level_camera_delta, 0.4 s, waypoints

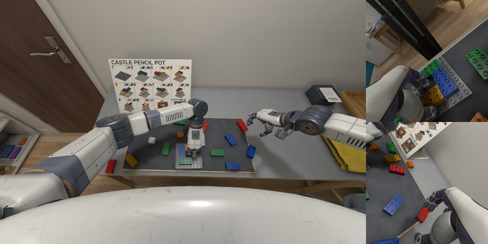R 331 554 314, 0 100 0, -51 0 86, 54, tips 15 12 124, 23 82 125, 6 81 125, -10 40 66, -21 39 60. L 43 663 263, 1 100 0, 4 0 100, 26, tips 15 -24 124, 23 -65 124, 4 -64 124, -10 -43 56, -22 -42 51. Base. Head -1 58. Camera 696, 0 85 53, 100 0 0

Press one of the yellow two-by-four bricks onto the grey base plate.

R501500503500501500501t500500500i500500500m500501500r500500500l501500499 L500498500500498501524t500512500i500484501m500484501r500501504l500502502 B500500500
